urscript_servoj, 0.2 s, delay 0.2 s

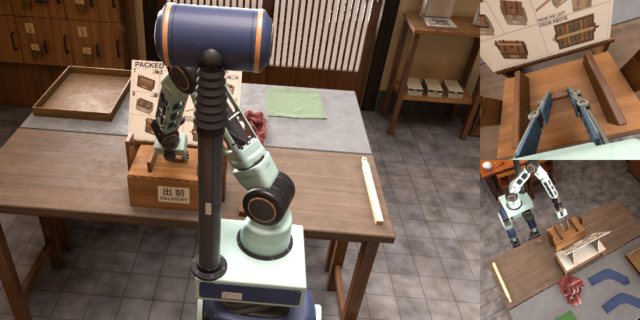R joints -71 31 -25 121 -74 17 122, 463 313 969, 62 0 -79, 0 -100 0, 39. Torso joints 405. Base. Camera -884 44 1931, 82 3 -58, 7 -100 5
servoj([-1.2421, 0.5487, -0.4300, 2.1195, -1.2936, 0.3025, 2.1340])
rq_move(182)
set_torso([0.405])
set_base([0.000, 0.000, 0.0000])

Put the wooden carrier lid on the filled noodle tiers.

servoj([-1.2444, 0.5513, -0.4262, 2.1124, -1.2888, 0.3091, 2.1313])
rq_move(200)
set_base([0.000, 0.000, -0.0002])
